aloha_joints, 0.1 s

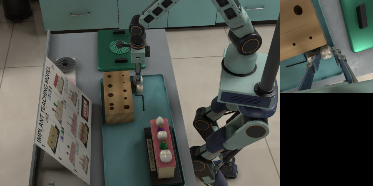R joints -27 27 -19 115 13 39 -12, 457 86 37, 1 0 -100, 21 -98 0, 43. Torso joints 332. Camera 155 1427 1318, 15 -69 -71, -98 -21 0
[-0.473, 0.466, -0.324, 2.013, 0.220, 0.688, -0.203, 0.31, 0.332]

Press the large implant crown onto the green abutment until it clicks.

[-0.473, 0.466, -0.324, 2.013, 0.220, 0.688, -0.203, 0.24, 0.332]
